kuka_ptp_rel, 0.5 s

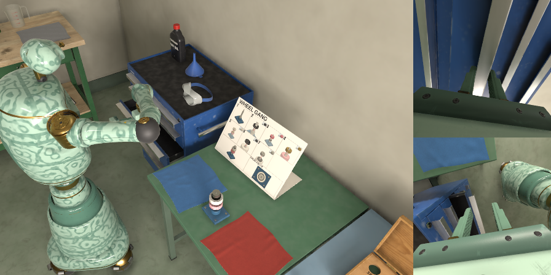R joints 112 48 -105 123 126 -97 13, 401 -190 1016, 0 1 -100, -100 1 0, 41. L joints -7 -2 4 77 -18 25 -87, 471 245 729, 100 -1 -9, 9 0 100, 25. Torso joints 333. Base. Camera -50 -1297 2050, 42 60 -68, 82 -58 0

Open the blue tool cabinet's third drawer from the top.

R: PTP_REL {A1 -0.04, A2 0.07, A3 0.00, A4 -0.02, A5 -0.03, A6 0.01, A7 -0.09}
L: PTP_REL {A1 -17.92, A2 -0.96, A3 0.82, A4 10.32, A5 -2.33, A6 9.36, A7 -2.72}
L: GRIP(10.0)
